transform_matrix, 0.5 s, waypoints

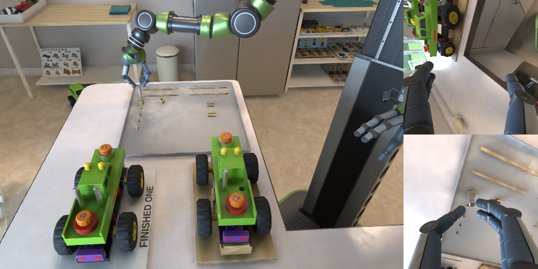R 527 -659 1019, 1 0 -100, -98 18 -1, 19, tips 0 -18 145, 12 18 147, -12 17 146. L 298 139 1100, 65 -24 -72, -68 25 -69, 126, tips 0 75 145, 12 -74 147, -12 -74 147. Base. Camera 965 287 1567, -49 -61 -63, -78 63 0
right matrix: -0.178 -0.984 0.009 0.527 -0.984 0.178 0.005 -0.659 -0.006 -0.008 -1.000 1.019; gripper: 0.019; thumb: 0.000 -0.018 0.145; index: 0.012 0.018 0.147; middle: -0.012 0.017 0.146
left matrix: -0.342 -0.676 0.652 0.298 -0.940 0.248 -0.236 0.139 -0.002 -0.694 -0.720 1.100; gripper: 0.126; thumb: 0.000 0.075 0.145; index: 0.012 -0.074 0.147; middle: -0.012 -0.074 0.147
base: 0.000 0.000 0.000

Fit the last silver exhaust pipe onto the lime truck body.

right matrix: -0.178 -0.984 0.002 0.525 -0.984 0.178 -0.001 -0.655 0.001 -0.003 -1.000 0.993; middle: -0.012 0.017 0.147
left matrix: -0.342 -0.676 0.653 0.298 -0.940 0.247 -0.237 0.139 -0.001 -0.695 -0.719 1.100
